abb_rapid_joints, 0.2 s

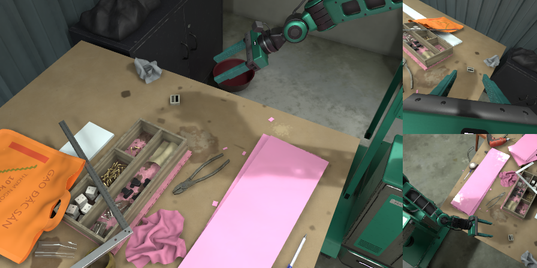R joints 94 21 -3 112 -26 -3 153, 330 -786 976, 33 -74 -58, -87 -48 11, 79. Camera 1138 -364 1765, -53 -33 -78, -49 87 -4
MoveAbsJ [94.0,21.5,-3.1,111.6,-26.1,-3.3,153.0], vmax, fine, tool0;
g_MoveTo 79.0;

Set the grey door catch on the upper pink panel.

MoveAbsJ [94.7,29.3,-2.3,104.9,-28.8,-4.1,153.6], vmax, fine, tool0;
